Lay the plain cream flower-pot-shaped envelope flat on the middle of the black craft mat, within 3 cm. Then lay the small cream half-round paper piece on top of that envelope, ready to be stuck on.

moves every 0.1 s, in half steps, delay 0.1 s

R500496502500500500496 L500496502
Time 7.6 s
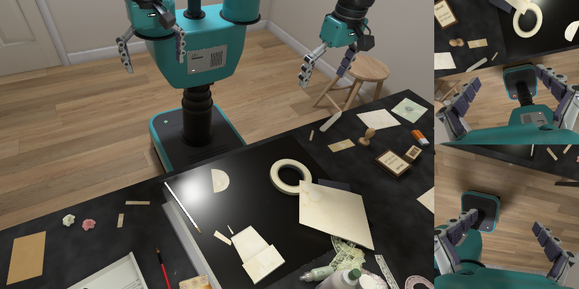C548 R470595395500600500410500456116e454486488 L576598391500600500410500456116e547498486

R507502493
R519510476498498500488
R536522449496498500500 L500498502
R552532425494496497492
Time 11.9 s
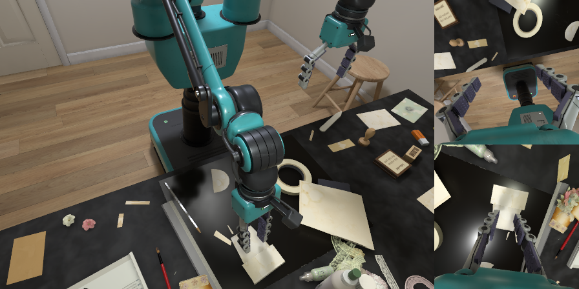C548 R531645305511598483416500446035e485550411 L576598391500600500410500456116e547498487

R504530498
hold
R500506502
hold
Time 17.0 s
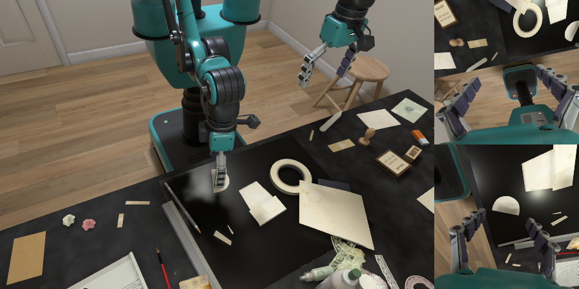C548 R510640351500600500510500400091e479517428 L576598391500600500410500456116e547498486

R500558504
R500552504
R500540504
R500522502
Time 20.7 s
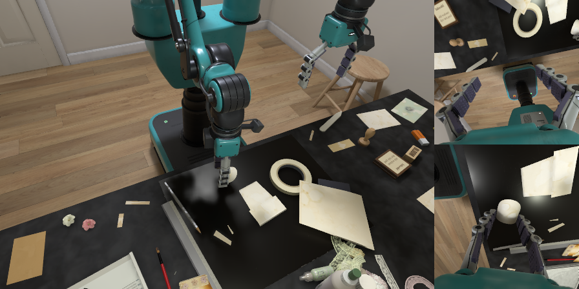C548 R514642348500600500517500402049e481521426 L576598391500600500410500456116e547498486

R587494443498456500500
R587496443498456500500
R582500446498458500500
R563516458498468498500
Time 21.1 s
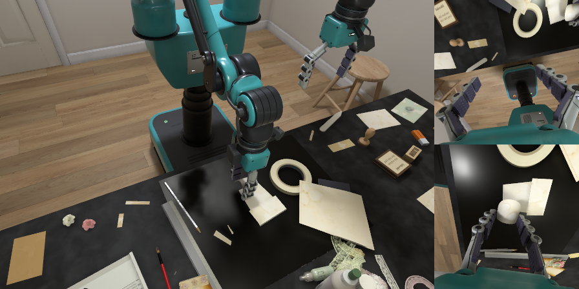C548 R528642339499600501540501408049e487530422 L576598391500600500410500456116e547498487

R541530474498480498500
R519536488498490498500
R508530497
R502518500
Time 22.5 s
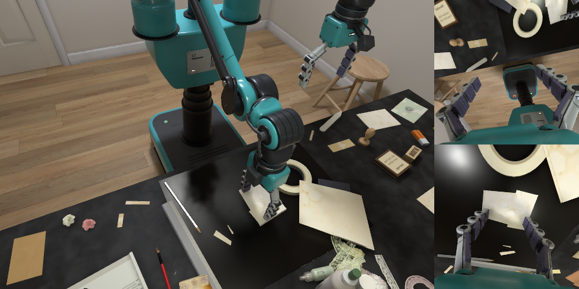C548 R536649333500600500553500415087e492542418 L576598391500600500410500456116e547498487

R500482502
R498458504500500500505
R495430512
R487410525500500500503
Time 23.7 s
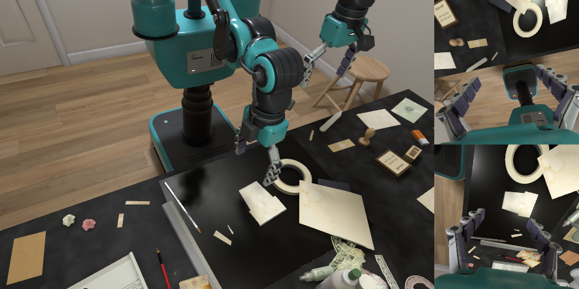C548 R531625343500600500553500415095e486520429 L576598391500600500410500456116e547498486

hold
hold
hold
hold
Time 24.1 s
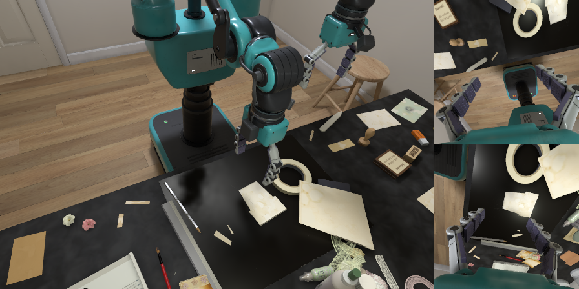C548 R531625343500600500553500415095e486520429 L576598391500600500410500456116e547498486

hold
hold
hold
hold
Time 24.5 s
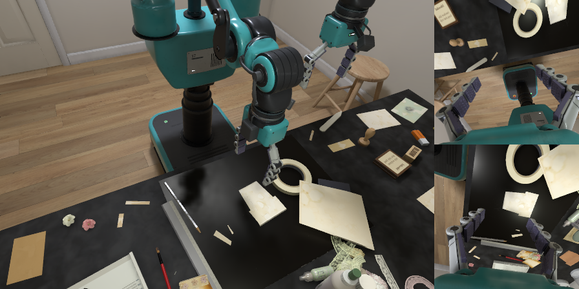C548 R531625343500600500553500415095e486520429 L576598391500600500410500456116e547498486

done
